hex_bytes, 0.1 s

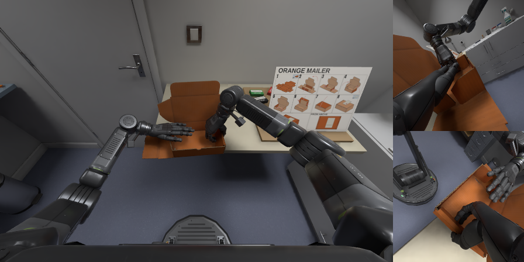R 107 531 406, 34 94 10, -90 35 -25, 26, tips 16 28 123, 23 70 125, 6 68 124, -10 42 60, -21 41 55. L -99 551 383, 48 88 -6, -87 47 -13, 30, tips 56 -104 74, 27 -144 97, 4 -154 102, -17 -142 101, -40 -123 85. Base. Camera 1445, 0 77 64, 100 0 0

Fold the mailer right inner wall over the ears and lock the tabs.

80080080081B8087FDE577FF8127F28008008008007EF7FD7F48017FB800800800800800800800800800B18800800800800800800800800800800800800800800800800800800
